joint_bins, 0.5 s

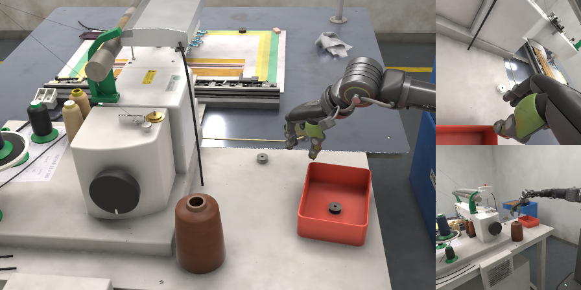R joints 96 124 89 111 70 63 -149, 330 -535 89, 0 0 -100, 75 -66 0, 38, tips 16 22 113, 26 75 114, 7 78 114, -12 46 63, -26 44 58. Torso joints 769. Camera 370 331 711, 12 -80 -58, -99 -12 -4

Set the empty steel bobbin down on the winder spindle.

132 79 110 57 152 104 85 114 128 128 128 128 128 128 128 128 128 128 128 128 128 128 128 128
